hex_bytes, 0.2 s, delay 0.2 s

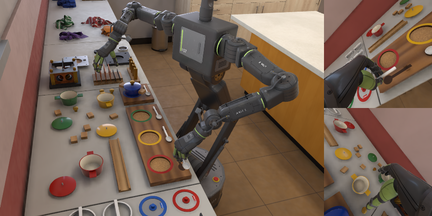R -266 709 1421, 1 100 1, -75 1 -66, 96, tips 15 -12 123, 21 106 124, 4 106 125, -13 107 122, -28 104 102. L 122 848 885, 1 100 1, 97 -1 26, 5, tips 15 -35 124, 24 -55 126, 7 -54 126, -10 -43 56, -22 -42 51. Base. Camera 936, 2 56 83, 100 -4 0

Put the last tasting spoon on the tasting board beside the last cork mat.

8007FA7FE8008008000008008008008008008008008008008008008008008008007EB81E87D800800800FFF8158027FE800800800800800800800800800800800800800800800
